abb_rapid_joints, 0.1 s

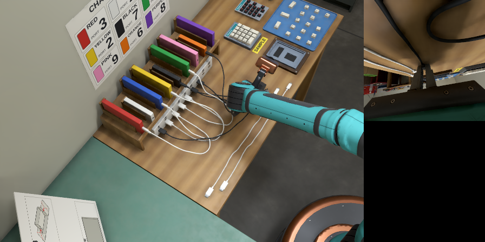R joints 15 3 119 -51 64 111, 587 -302 16, -12 -70 -71, 99 -16 0, 8. Camera 380 472 1199, 30 -39 -87, -86 -51 -6
MoveAbsJ [14.8,3.3,118.9,-51.4,64.2,110.8], vmax, fine, tool0;
g_MoveTo 7.9;

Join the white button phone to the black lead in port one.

MoveAbsJ [13.7,0.7,117.3,-50.4,65.2,105.7], vmax, fine, tool0;
g_MoveTo 0.0;
